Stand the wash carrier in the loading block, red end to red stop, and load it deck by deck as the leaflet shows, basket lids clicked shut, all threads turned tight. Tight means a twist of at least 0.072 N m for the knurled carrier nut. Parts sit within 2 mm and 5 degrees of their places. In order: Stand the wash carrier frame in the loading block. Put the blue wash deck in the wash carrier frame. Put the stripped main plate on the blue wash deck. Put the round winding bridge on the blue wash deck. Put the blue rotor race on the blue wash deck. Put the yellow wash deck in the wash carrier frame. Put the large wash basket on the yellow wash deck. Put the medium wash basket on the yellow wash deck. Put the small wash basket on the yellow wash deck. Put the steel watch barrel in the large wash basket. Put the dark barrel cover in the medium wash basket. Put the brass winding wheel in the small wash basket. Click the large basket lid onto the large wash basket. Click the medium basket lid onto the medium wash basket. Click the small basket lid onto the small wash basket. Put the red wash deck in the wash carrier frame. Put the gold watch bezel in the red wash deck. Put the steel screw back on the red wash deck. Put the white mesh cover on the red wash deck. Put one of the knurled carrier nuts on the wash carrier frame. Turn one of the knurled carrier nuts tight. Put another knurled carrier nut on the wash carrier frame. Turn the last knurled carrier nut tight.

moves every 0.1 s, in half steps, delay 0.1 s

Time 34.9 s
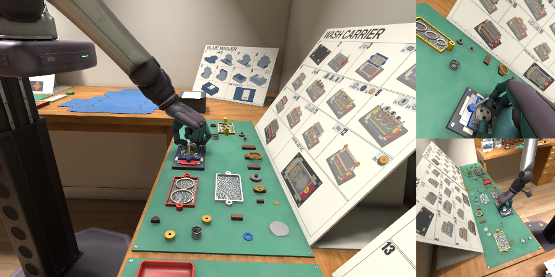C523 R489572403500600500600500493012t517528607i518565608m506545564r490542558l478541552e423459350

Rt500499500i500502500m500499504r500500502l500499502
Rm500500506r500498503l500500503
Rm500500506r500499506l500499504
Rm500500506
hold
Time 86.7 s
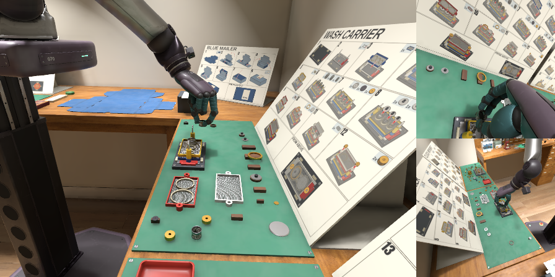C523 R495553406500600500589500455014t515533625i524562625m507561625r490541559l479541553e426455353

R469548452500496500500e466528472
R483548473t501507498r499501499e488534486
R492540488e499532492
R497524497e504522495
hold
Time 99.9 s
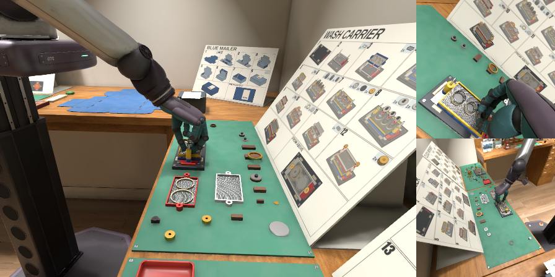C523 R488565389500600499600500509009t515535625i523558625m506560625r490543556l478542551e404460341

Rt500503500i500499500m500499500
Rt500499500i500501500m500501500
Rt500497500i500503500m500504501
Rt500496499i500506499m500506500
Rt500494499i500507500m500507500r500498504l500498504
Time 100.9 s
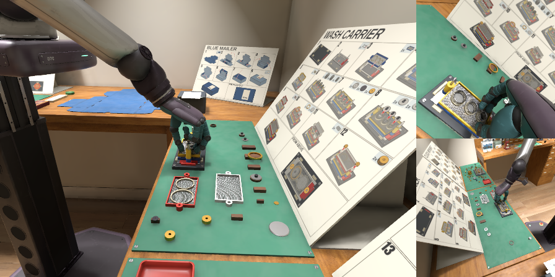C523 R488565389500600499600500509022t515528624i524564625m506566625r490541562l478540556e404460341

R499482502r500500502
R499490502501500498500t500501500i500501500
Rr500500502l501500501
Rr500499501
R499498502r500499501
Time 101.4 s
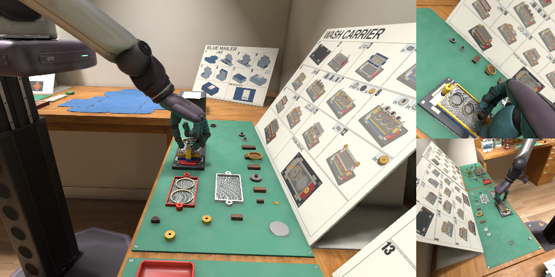C523 R488563389500600500600500508021t515529624i524565625m506565625r490541565l479540558e404458342

Rl500499501
Rt500499500i500502501m500499500
Rt500490502i499512503m499492496
Rt499476502i497525502m499482478
Rt500467500i494532499m499480461
Rt500468497i495529496m499487460
Ri496518496m501496472
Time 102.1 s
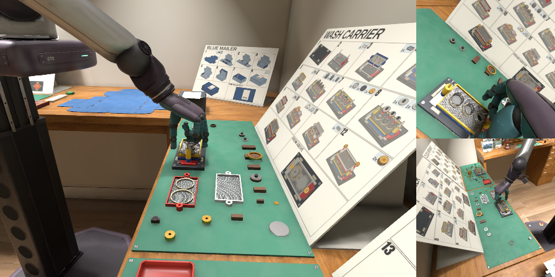C523 R488562389500600500600500508052t514503626i521594627m504545595r490540566l478539560e404458342

Ri496507497
Rm501500495
Rm500500498
Ri499501500
Rm500500499
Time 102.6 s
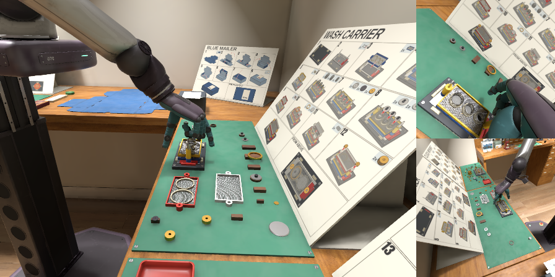C523 R488562389500600500600500508071t515488623i515605623m506544575r490540566l478539559e404458342

hold
hold
R499492502t500515501i500488502
R497486503t501516500
R496478512500496500500t500514498i500487501
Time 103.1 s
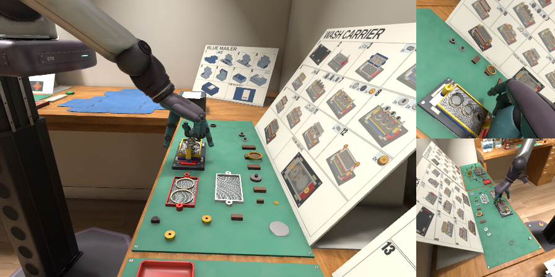C523 R488562389500600500600500508061t515495624i515599625m506544574r490540566l478539560e404458342

R495474522500492500500t500510493i500489492
R494474536500484500500t501512485i500489488
R493478551500478500500t501510485i501488483e521470519
R492484568500472500500t501511489i501490489e529474521
R489488578500468500500t501515495i501490494e535478523
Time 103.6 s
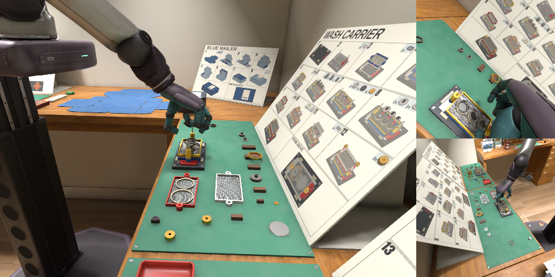C523 R487557396500600500598500518031t516515609i516579611m506544574r490540566l478539560e406451344

R488492585500464500500t501511498i501490498e542482524
R487496587499462502500t501509500i502487500e549482529
R488500588500462500500e553486533
R488504588500462500500i501495500e558488536
R488508588500462500500t500503500e560490538
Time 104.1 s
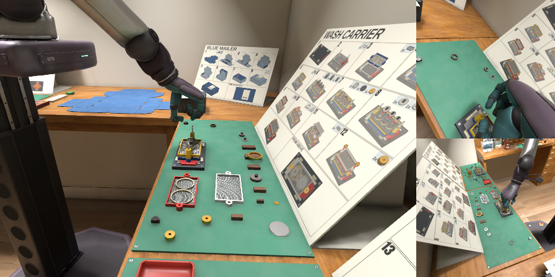C523 R485556414500600500590500543009t517529607i518563608m506544574r490540566l478539560e415447350

R488510588500462500500t499497499i500496499m500500499l500500499e562492542
R490512587500462500500t500499500i500499500m500500499l501500500e563494546
R490514587500462500500t500499499i500499499m500500499
R488516585500464500500t501504499i500498499m500500499r500500498l500500499
R487518587500464500500t500500499i500499500m500500501r500500501l500500501
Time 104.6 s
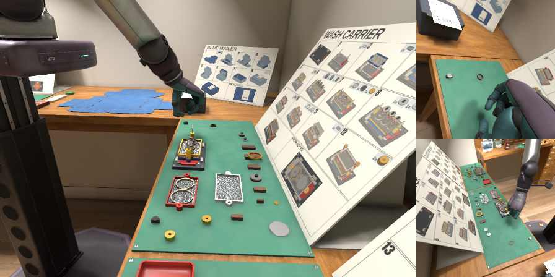C523 R484559432500600499574500567008t517529606i518561607m506544573r490540566l479539559e428446359

R487522584500464500500t500502499i500497499m500500499r500500499l500500499
R488524582502464501500t500502501i500501501m500500501r500500501l500500501
R489526578502466501500t500502500i500499500
R490528574500468500500t500501501i499502501
R489530565500472500500i500501500
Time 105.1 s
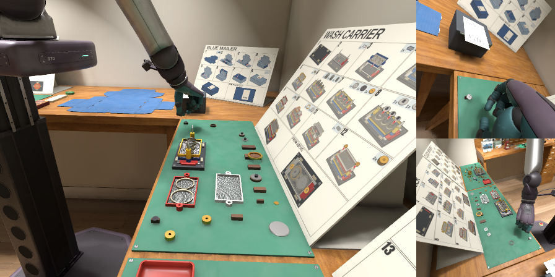C523 R482564450500600499555501584004t517532606i518560608m506543574r490540566l478539560e442445373

R492530555500476500500
R493530541500482500500
R496530527501488498500
R496526515
R498520506
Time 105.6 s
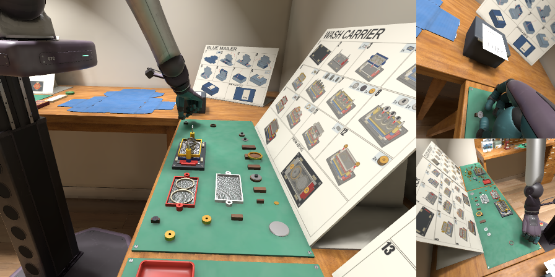C523 R481571460500600499542501591005t517533607i518561608m506543574r490540566l478539560e451449383

hold
R497504500
R496500499500500500500
hold
hold
R498500499
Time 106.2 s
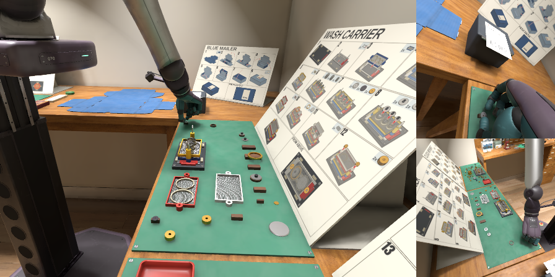C523 R480573461500600500541500591005t517533607i518561608m506543574r490540566l478539560e452453382

R498502499
R498508499
R498510499
R498508499
hold
hold
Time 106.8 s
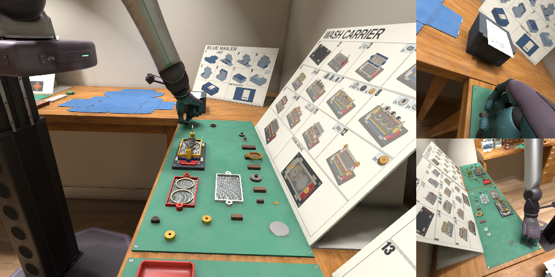C523 R480575460500600500541500591005t517533607i518561608m506543574r490540566l478539560e452455382

hold
Rt500505500i500495500
hold
hold
Rt500499499i500499499
Rt501500498i501498498m500500498r500500498l501500498
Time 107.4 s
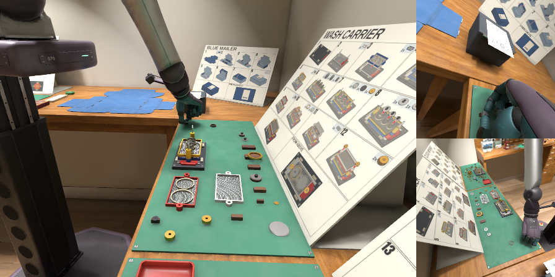C523 R481575460500600500541500591000t517535607i518558608m506543574r490540566l478539560e452455382

Rm500500497r500500497
Rt500501499m500500497l501500497
Ri500499500m500500497r500500497
Rt500502500r500501498l500501498
Rm500500498r500501498
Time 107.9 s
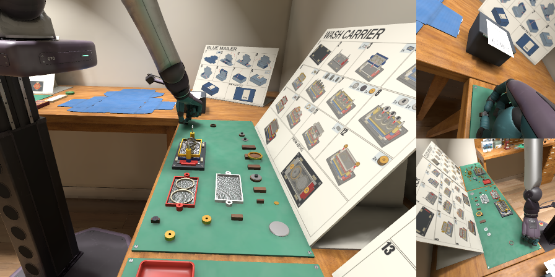C523 R481575460500600500541500591001t517535606i519558607m506543570r490540562l479539557e452455382

Ri500498500l500501499
hold
hold
Ri500498499
R498496499
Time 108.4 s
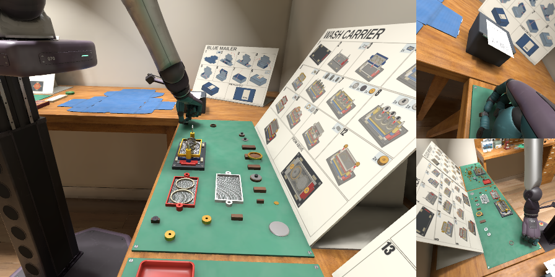C523 R481575460500600500541500591001t517535606i519557608m506543569r490541561l479540555e452455382

R498490499
R498482499
R497474500
R497476500
hold
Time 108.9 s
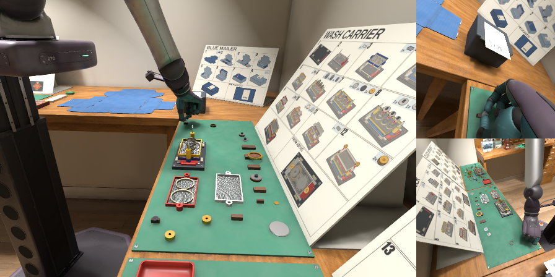C523 R481572460500600500541500591001t518535606i518557608m506543569r490541561l479540555e452452383

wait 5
R497498497
hold
hold
hold
R499486494t500503499i500497499
R500474487t501504498i501496498m500501498r500501498l500500499
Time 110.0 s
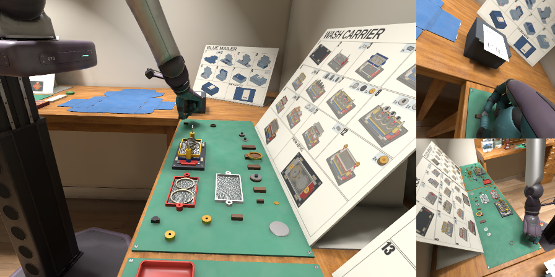C523 R480571460500600500541500591001t518535606i518557608m506543569r490541561l479540555e451450383

R503462467500506500500l500501498
R507456444500510500500m500500497r500501497
R512454415500516500500t500504498m500500498l500501498e452436480
R514454393500520500500e445434476
R517460380500524500500e443440475
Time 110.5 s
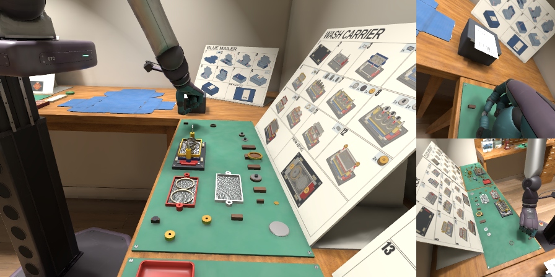C523 R482564452500600500545500589001t518535606i519557608m506544566r490542558l478541553e446440382

R517468373500524500500e446448477
R520476370500526500500e451460478
R520482370500526500500e458470479
R519488374500524500500e465480480
R517496380500522500500e473490479
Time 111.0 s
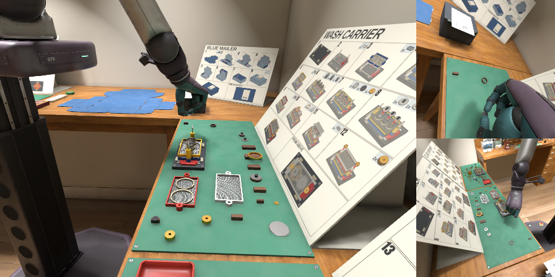C523 R486557426500600500561500579001t518535606i519557608m506544565r490542558l478541552e434430376

R514506396500520500500e482502478
R511514416500516500500
R507528447500510500500
R503538471498506499500
R500542490
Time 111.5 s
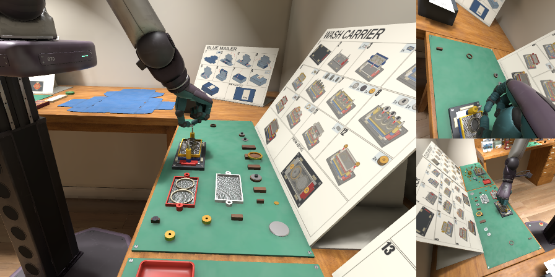C523 R489559405500600500571500570001t518535606i519557608m506544565r490542558l478541552e430430371

R500536497
R498524499
hold
hold
hold
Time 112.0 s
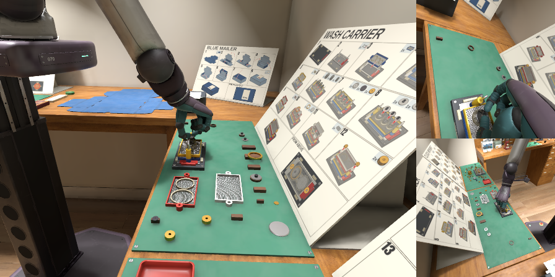C523 R490566403500600500572500570001t518535606i519557608m506544565r490542558l478541552e431437367

hold
hold
R499498502
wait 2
R496500502502500501500
hold
R496504502
R497506500
R497506500
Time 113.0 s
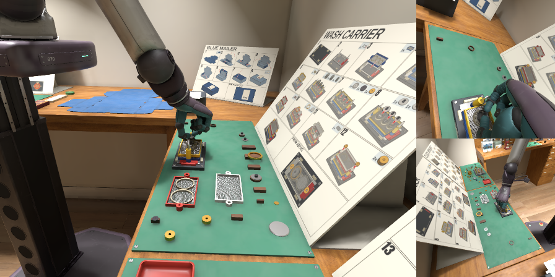C523 R489566404500600500572500570001t518535606i519557608m506544565r490542558l478541552e431437367

Rt500503499i500497499
Rt500501500i500499500
Rt500499500i500501500
Rt500498500i500502500
hold
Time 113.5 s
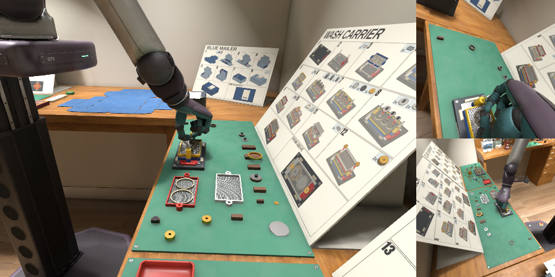C523 R489567404500600500572500570001t518534607i519557608m506544565r490542558l478541552e432438366

Rt500499500i500503500m500500502r500500502l500500501
Rm500499505r500499505l500498503
Rm500500506r500499504l500499503
Rm500500506r499500503l501497504
Ri499500500m500500504r499500502
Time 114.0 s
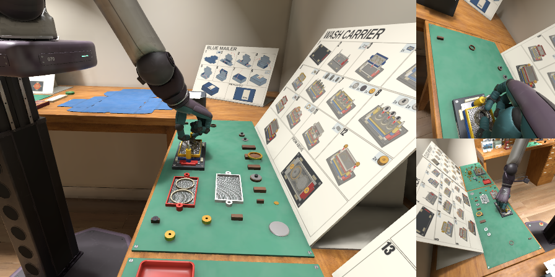C523 R489567404500600500572500570004t517533606i519561608m506543569r491541562l478540555e431438366

Rm500500503l501499503
Rr500500502
Rr500500502
R498492499l500500501
R497480497r500499501
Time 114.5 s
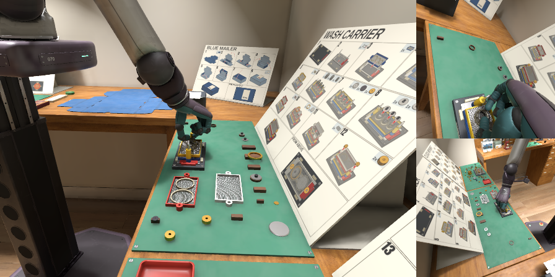C523 R489567404500600500572500570004t517533606i518561608m506544574r490541565l479539559e431438366

R494466482500498500500
R491454457500494500500
R486454425500488500500
R481460395500484500500e485466516
R476474376500482500500e487486500
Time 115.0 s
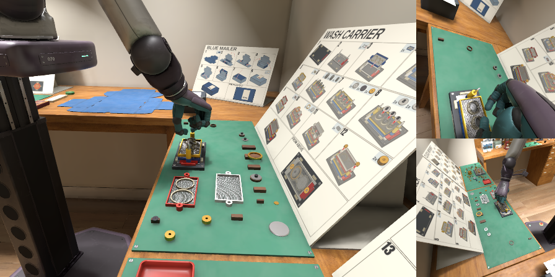C523 R488559395500600500569500573004t517533606i518561608m506544574r490540566l479538559e429431369

R477486366500480500500
R475496362500478500500
R475506362499478502500
R474516363499478502500
R475524365499480502500
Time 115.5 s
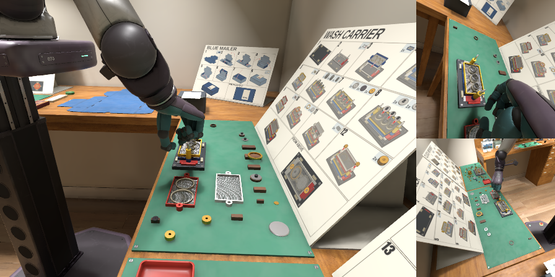C523 R483557367500600500557500582004t517533606i518561608m506544574r490540566l479538559e426432366

R475532368500480500500
R477538372500480500500e503586454
R479546386498482499500e507588462
R483550407498486499500
R487550436497490500500
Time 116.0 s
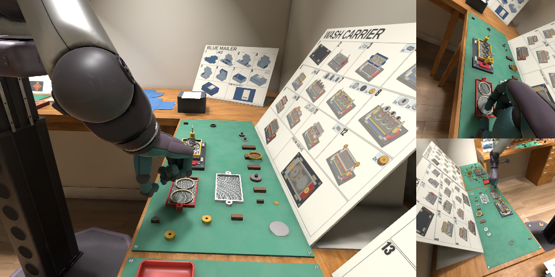C523 R479565340500600500545500590004t517533606i518561608m506544574r490540566l479538559e426448356

R492544463
R497532485
R498518496500498500500
hold
hold
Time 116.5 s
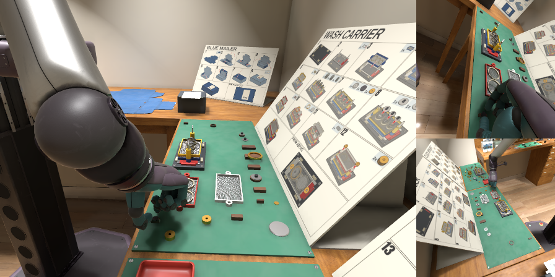C523 R477573333500600500541500591004t517533606i518561608m506544574r490540566l479538559e427460352

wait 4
R500498503
hold
hold
R502498504
R501500506
R501506506
R499510504
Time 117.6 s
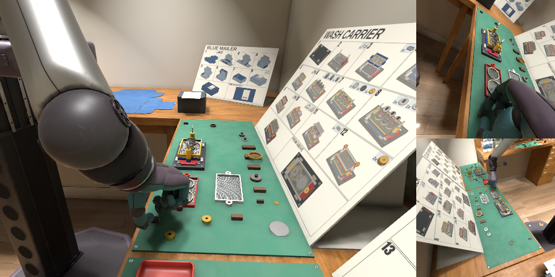C523 R478573333500600500541500591004t517533606i518561608m506544574r490540566l479538559e427460352

R500508503
R499504502498500499500
R499500502
hold
hold
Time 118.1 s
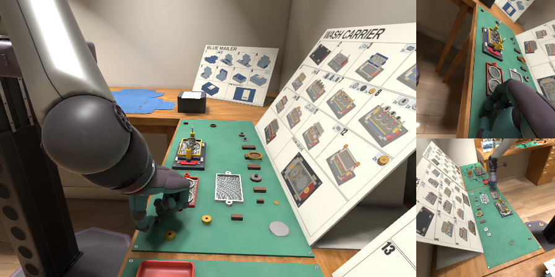C523 R478575333500600499541500591004t517533606i518561608m506544574r490540566l479538559e427461352

Rt500505500i501495500
hold
Ri501495500
Rt500499500i500497500
Rt500499498i500497498m500500499
Rt500500498m500500497r500500497l500501498
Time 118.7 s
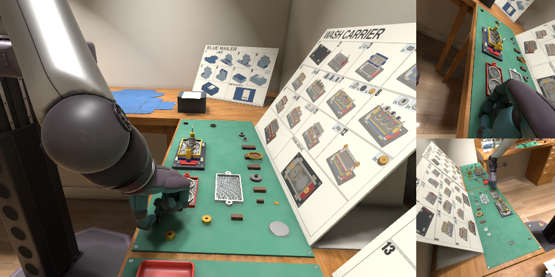C523 R478574333500600499541500591000t517536607i519557609m506544574r490540566l479538559e427461352

Rt500503498i500497498l501501498
Rm500500497r500500497l501500497
Rm500500497r500501498l500501498
Rr500501498
Rt500502499l500501499
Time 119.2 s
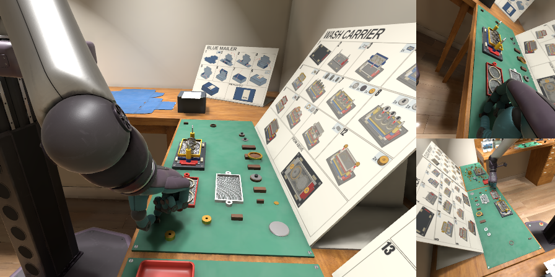C523 R478575333500600499541500591000t517535606i519556608m507544570r490540562l479539556e427461352

hold
hold
R499492502
R499484502
R499476502
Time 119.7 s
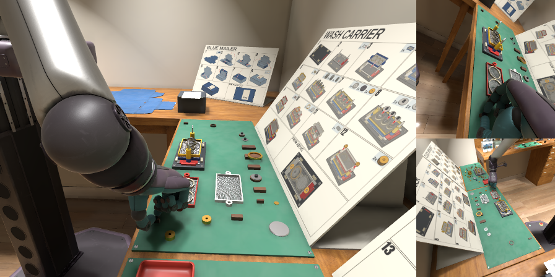C523 R478574333500600499541500591000t517535606i519556608m507544569r490541561l479540555e427461352

R499474502
R497480503
hold
hold
hold
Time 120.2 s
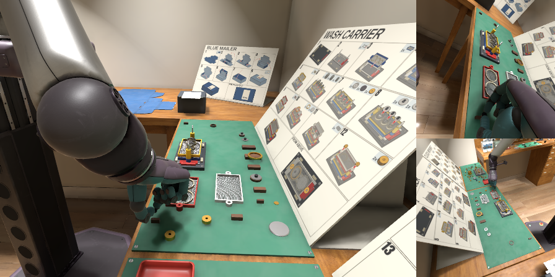C523 R478571333500600499541500591000t517535606i519556608m507544569r490541561l479540555e427458353

R501484506t501504499m500500499r500500499l500500499
R502472517t501505498i501497498m500500498r500501498
R506458541i501496498m500500497l500501498
R511454570r500501498
R516450598m500501498r500501498l500501498
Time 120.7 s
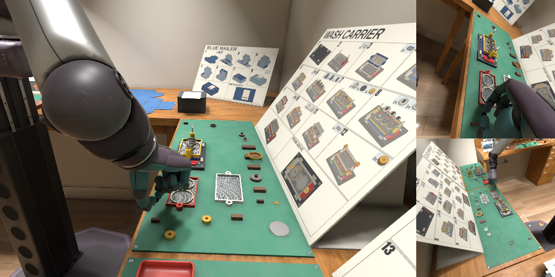C523 R479566337500600499541500591000t518535606i519556608m507544566r490542559l478541554e427454354

R519452620500502500500
R522458633e514426552
R521466640e517436555
R523474641e519448553
R523484641502502501500e520460549
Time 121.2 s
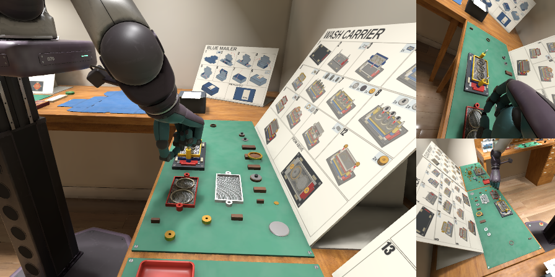C523 R484557363500600499542501591000t518535606i519556608m507545565r490543558l478541552e428438364

R521496640e523474544
R521510634e528488538
R517528616e532508528
R514538591e532522515
R508544557e526530503
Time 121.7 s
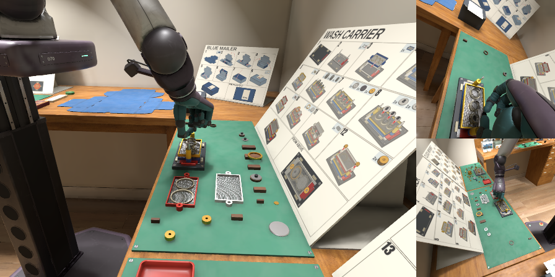C523 R489559391500600500542501591000t518535606i519556608m507545565r490543558l478541552e434432373

R503540531e519530495
R500526510e511522493
Re505512497
hold
R497500500
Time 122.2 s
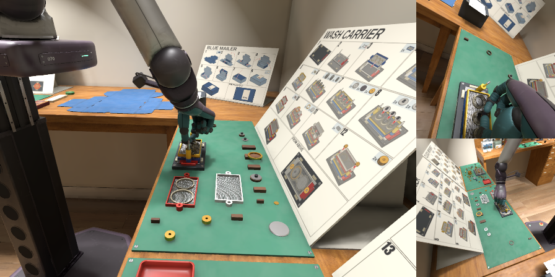C523 R490565396500600500543500590000t518535606i519556608m507545565r490543558l478541552e437437373

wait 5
R497500497
hold
hold
R497498500
R499498502
hold
hold
hold
R500502500
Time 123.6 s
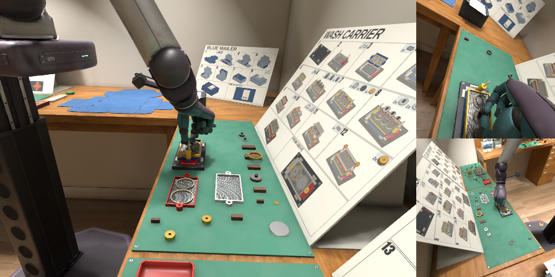C523 R490566396500600500543500591000t518535606i519556608m507545565r490543558l478541552e437438373

R500506500
hold
R497504500
Rt500502499i500498499
Rt499500500i500499500
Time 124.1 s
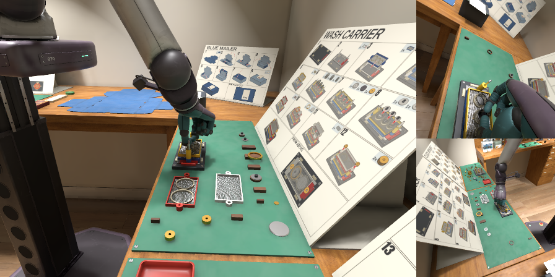C523 R490567396500600500542500591000t518535606i519556608m507545565r490543558l478541552e438438373

Rt500498500i500502500
Rt500496501i500503500
Rt501497500i500504500
Rt500499500i499504500m500499504r500500502l501498503
Rt500501500m500500506r500497504l500499503
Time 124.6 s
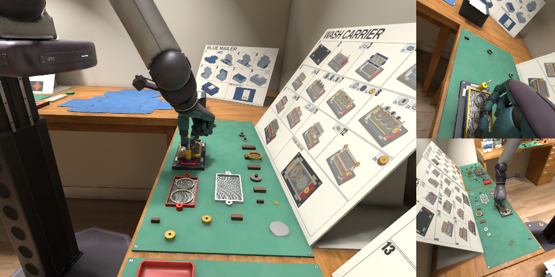C523 R490567396500600500543500591005t518532607i519559608m507545565r490543558l478541552e438438372

Rt500501500m500500506r500497504
Rm500500505r500499503l501498503
Rm499500502r500500502l501498503
Ri500499500m499500502r500500502l501499503
Rr500500502
